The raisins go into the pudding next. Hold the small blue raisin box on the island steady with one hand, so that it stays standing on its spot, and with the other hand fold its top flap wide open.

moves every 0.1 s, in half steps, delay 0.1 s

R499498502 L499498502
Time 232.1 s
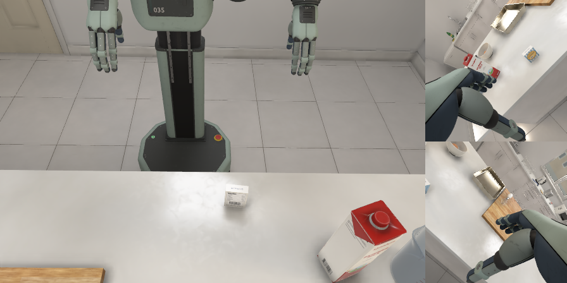C550 R452595389500600499499499400081t513490603i518589604m503590605r489590602e409544467 L551609407500600499500501600081t513510603i518411604m503411605r489410602e509539478

R498502504 L499502502
R498514504e501514498 L498512504e502514496
R499526502e501530498 L498526504e501530498
R499538502e503542497 L499538502e501542498
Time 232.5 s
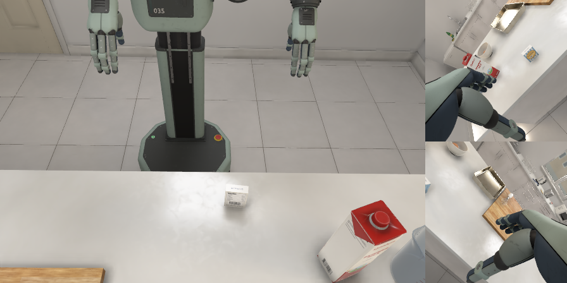C550 R452597389500600500499500400081t513490603i518589604m503590605r489590602e409545467 L550611408500600499500501600081t513510603i518411604m503411605r489410602e509540478

R499546502e500546496 L499546502e502544496
R499554502e498548495 L499554502e501546492
R499548502e500546496 L499548502e501544494
R498542504e501542498 L499540502e502542496
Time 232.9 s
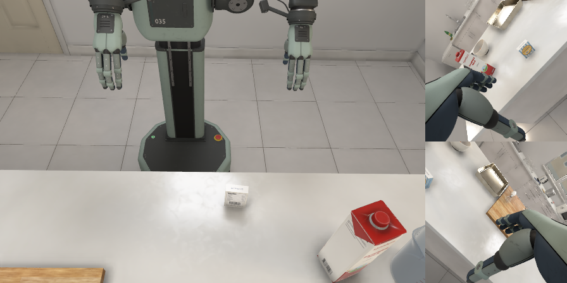C550 R452608389500600500499500400081t513490603i518589604m503590605r489590602e409554467 L550622407500600499500501600081t513510603i518411604m503411605r489410602e509549478

R500540504e501542498 L500538504e501542498
R500538504e501542498 L500540504e501542498
R499540502e502544496 L499540502e501544498
R499538502e501544498 L499538502e501542498
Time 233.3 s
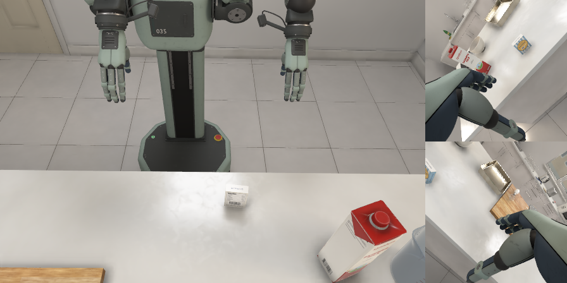C550 R452617389500600499499499400081t513490603i518589604m503590605r489590602e409563467 L551631408500600499500501600081t513510603i518411604m503411605r489410602e509558478

R499538502e503544499 L499538502e501542498
R498540504e501544498 L499540502e501544498
R498542504e501544498 L499542502e501544498
R499542502e501544498 L498542504e499544497
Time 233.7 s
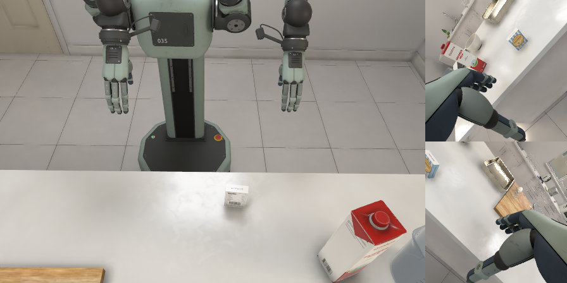C550 R452626389500600500499500400081t513490603i518589604m503590605r489590602e409572467 L551639407500600499500501600081t513510603i518411604m503411605r489410602e509567478

R499536502e503542499 L498536504e500542500
R499526502e506538501 L499524502e501538503
Re504522500 L499510502e501522503
hold
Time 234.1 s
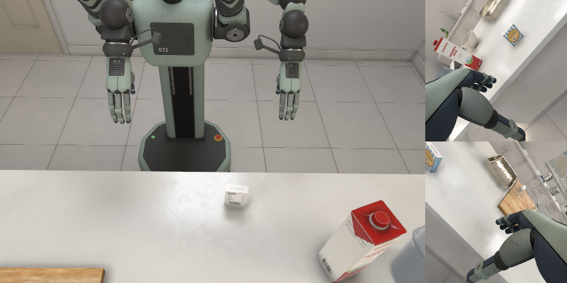C550 R452633389500600500499500400081t513490603i518589604m503590605r489590602e409581467 L550646407500600499500501600081t513510603i518411604m503411605r489410602e509576478

hold
L499500502
hold
Lt506498501i500495498m500503500r500503500
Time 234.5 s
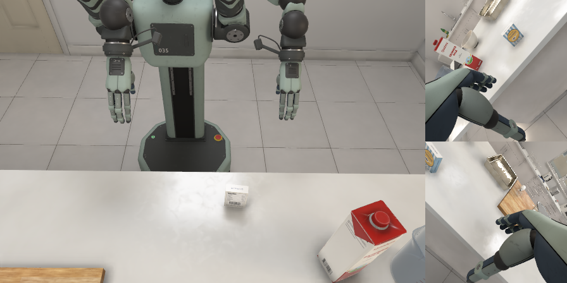C550 R452632389500600500499500400081t513490603i518589604m503590605r489590602e409582467 L551646407500600499500501600081t513510603i518411604m503411605r489410602e509577479

Lt506488502i501493497m500514501r500510502
Lt504479502i502494497m500515501r499515503
Lt501465502i502494497m499511502r497516502
Lt500464497i502494497m499515498r497516501
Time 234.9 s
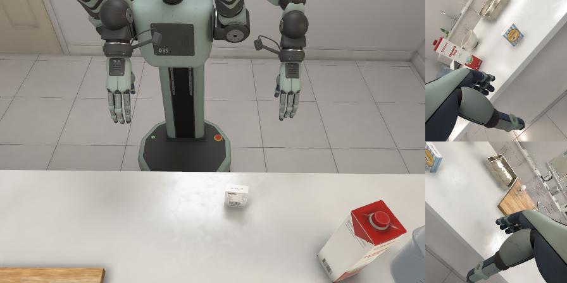C550 R452633389500600500499500400081t513490603i518589604m503590605r489590602e409582467 L551646407500600499500501600069t518496606i519406602m503423606r489421604e509577478

Lt502464491m500515498r499515499
Lt504466485i501494496m501515497r501515498
Lt504470481i501494497m501514496r502515497
Lt504476481i501494496m501514495r502514496
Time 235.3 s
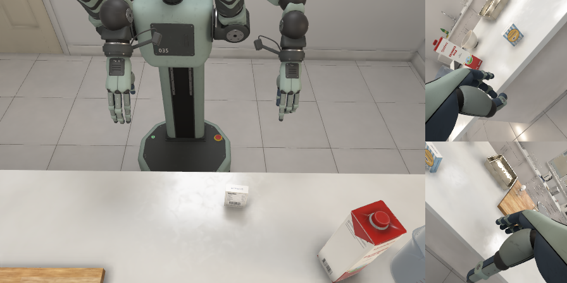C550 R452633389500600500499500400081t513490603i518589604m503590605r489590602e409582467 L551646407500600499500501600020t520453597i520401600m503440604r488440603e509577478

Lm500513494r502514495
Li500494496m500512493r502513494
Lt500497497m500512492r502512493
Li500494496m501511492r502512493
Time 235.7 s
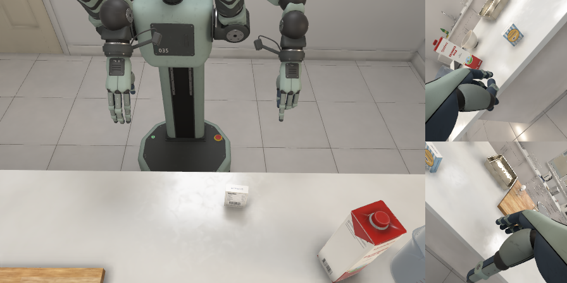C550 R452633389500600500499500400081t513490603i518589604m503590605r489590602e409582467 L551646407500600499500501600000t524434581i521397598m503456597r490457597e509577478

Lt502500500i501494496m501510491r501511492
Lt503500500i501495496m502509491r501510491
L498498504t504500500i501495496m500508490r501510491
Lt504500500i500495496m500507490r501509490
